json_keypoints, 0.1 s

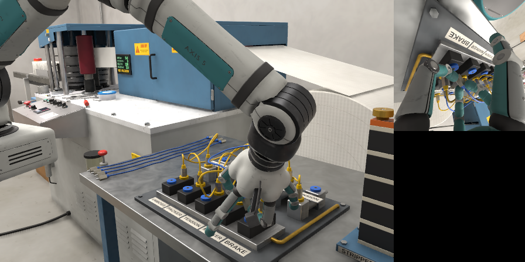R 266 -526 879, 40 38 -83, 49 68 55, 21, tips 0 -17 132, 89 -29 145, 11 15 133, -11 15 133, -90 -29 145. Base. Camera -289 -756 1189, 82 50 -26, 51 -86 -3
{"arm": {"points": [217.6, -571.6, 979.2, 256.0, -539.5, 868.3, 275.9, -512.0, 890.6], "thumb": [0.0, -17.0, 131.7], "index": [89.3, -28.8, 145.0], "middle": [11.2, 15.0, 133.1], "ring": [-11.4, 15.4, 132.9], "little": [-89.7, -29.2, 144.8]}, "base": [0.0, 0.0, 0.000]}

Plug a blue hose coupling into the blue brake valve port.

{"arm": {"points": [217.5, -571.2, 971.5, 259.7, -534.3, 864.6, 272.2, -517.0, 878.5], "thumb": [0.0, -13.9, 129.7], "index": [89.7, -29.0, 144.7], "middle": [4.3, 12.0, 129.2], "ring": [-5.7, 11.9, 128.8], "little": [-89.4, -29.1, 144.9]}, "base": [0.1, 0.0, 0.000]}
